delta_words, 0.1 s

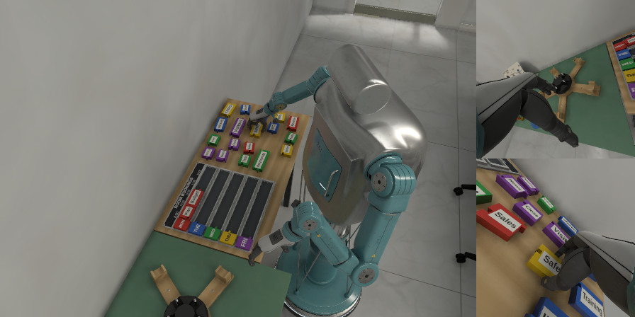R 71 1432 1470, 0 100 0, -97 0 24, 30, tips 15 15 124, 15 77 125, 6 44 74. L 80 1159 616, 0 100 0, 96 0 29, 96, tips 15 12 123, 21 -106 124, 4 -106 125. Base. Camera 1450, -1 75 66, 100 2 0

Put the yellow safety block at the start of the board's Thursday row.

R close 17t501515498i501486498m500500498 B500500500
